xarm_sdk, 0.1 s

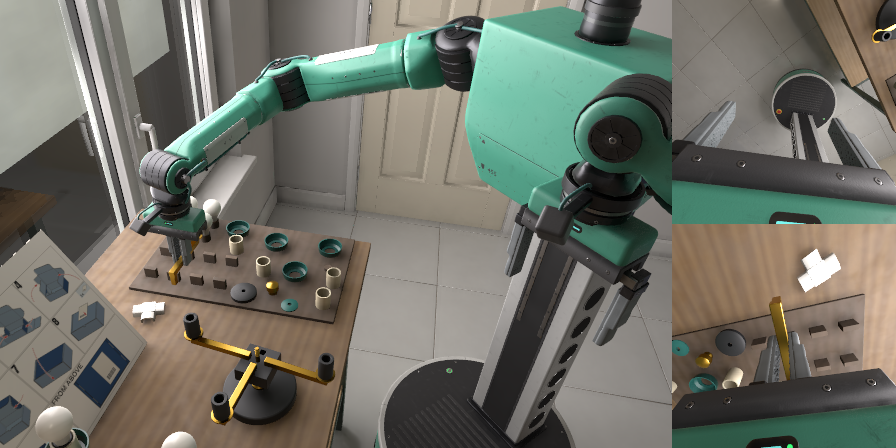R 651 -393 123, 0 0 -100, 69 -72 0, 11. L 411 252 443, 0 0 -100, 0 -100 0, 110. Base. Camera 850 454 840, -45 -66 -60, -84 54 4
right.set_servo_cartesian([651.2, -392.6, 122.9, 179.8, 0.1, 43.8])
right.set_gripper_position(87)
left.set_servo_cartesian([411.3, 252.5, 443.0, -179.9, 0.1, 0.0])
left.set_gripper_position(850)
base.move(0.0, 0.0, 0.0)

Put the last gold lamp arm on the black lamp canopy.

right.set_servo_cartesian([635.9, -342.2, 134.3, 179.8, 0.0, 42.8])
right.set_gripper_position(2)
left.set_servo_cartesian([410.9, 252.5, 443.1, -180.0, 0.2, 0.0])
base.move(-0.1, -0.1, 0.0)
